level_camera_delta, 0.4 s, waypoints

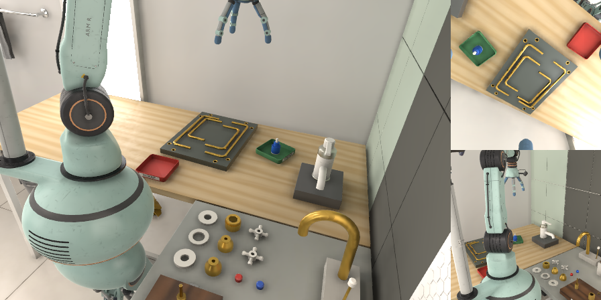R 49 205 929, 0 100 0, -96 0 29, 142, tips 0 -82 147, 71 41 147, -71 41 147. Base. Camera 696, 2 54 84, 100 -4 0

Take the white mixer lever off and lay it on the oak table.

R512501498500500500490t500511500i491495500m509495500
